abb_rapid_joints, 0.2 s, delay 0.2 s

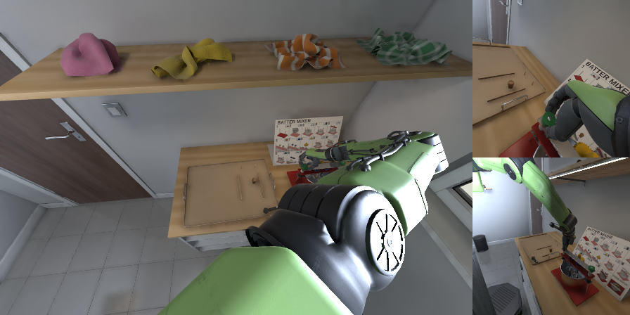R joints -53 75 59 36 83, 222 -626 191, 1 15 -99, 100 -7 0, 25, tips 9 25 124, 25 65 126, 11 66 125, -10 43 56. Torso joints 927. Base. Head -41 53. Camera 106 -50 874, 46 -40 -80, -65 -76 0
MoveAbsJ [-53.4,74.5,58.9,35.7,82.9], vmax, fine, tool0;
g_MoveTo 25.1;
Set_thumb [8.7,25.2,123.9];
Set_index [24.6,64.7,125.5];
Set_middle [10.9,65.9,125.1];
Set_ring [-9.9,43.1,56.0];
Set_torso [926.8];
Set_base [0.0,0.0,0.0];
Set_head [-40.8,52.7];

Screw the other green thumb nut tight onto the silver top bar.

MoveAbsJ [-53.4,74.5,59.0,35.7,83.0], vmax, fine, tool0;
g_MoveTo 44.0;
Set_thumb [14.9,17.3,124.0];
Set_index [24.7,75.7,125.5];
Set_middle [7.7,75.6,125.2];
Set_ring [-9.8,39.8,64.6];
Set_base [0.1,0.0,0.0];
